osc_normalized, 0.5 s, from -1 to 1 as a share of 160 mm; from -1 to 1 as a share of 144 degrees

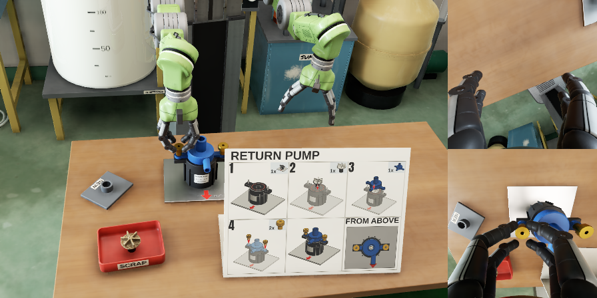R 569 -296 998, 0 0 -100, 21 98 0, 12, tips 18 -14 147, 18 14 146, -18 14 147, -18 -14 147. L 521 101 986, 2 -11 -99, -57 -82 8, 126, tips 18 74 147, 18 -74 147, -18 -74 147, -18 74 147. Base. Camera 1517 -556 1833, -70 29 -65, 33 94 5

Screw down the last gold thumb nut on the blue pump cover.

[0.006, 0.000, 0.003, -0.001, -0.002, 0.450, 0.81, 0.000, 0.000, 0.000, 0.000, 0.000, 0.000, 0.000, 0.000, 0.000, 0.000, 0.000, 0.000, 0.000, 0.002, 0.000, 0.000, 0.000, 0.000, -1.00, 0.000, 0.000, 0.000, 0.000, 0.000, 0.000, 0.000, 0.000, 0.000, 0.000, 0.000, 0.000, 0.000, 0.000, 0.000]
